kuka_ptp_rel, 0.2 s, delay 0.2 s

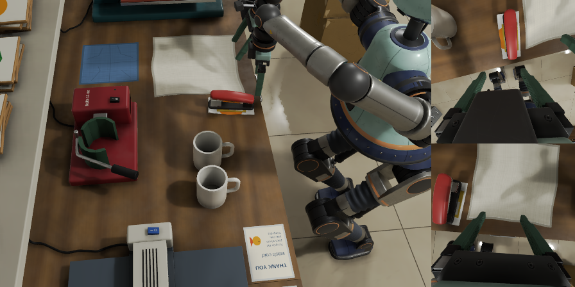R joints 111 60 -99 120 -98 80 60, 463 -244 97, 42 0 -91, 0 -100 0, 80. L joints 125 2 -108 73 128 -86 54, 435 -26 157, 0 0 -100, -17 -99 0, 80. Torso joints 201. Camera 690 900 1105, -9 -60 -80, -99 11 3

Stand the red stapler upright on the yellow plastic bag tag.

END
